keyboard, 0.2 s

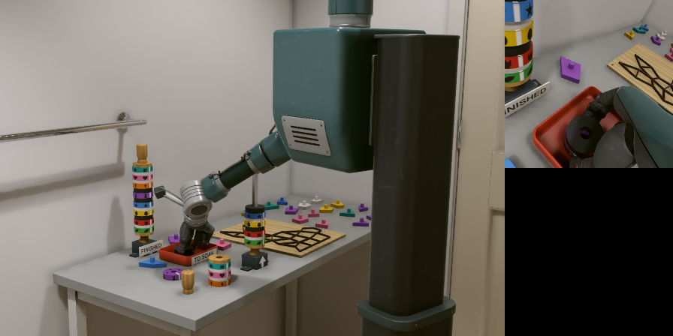R -179 537 1651, -28 95 11, 26 -3 97, 51, tips 15 12 124, 24 78 125, 7 77 124, -10 43 56, -22 42 51. Base. Camera 557, 0 18 98, 100 0 0

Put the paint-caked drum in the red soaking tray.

> r3 s1 k1 l2 z4 thumb 0 -3 0 index 0 1 0 middle 0 1 0
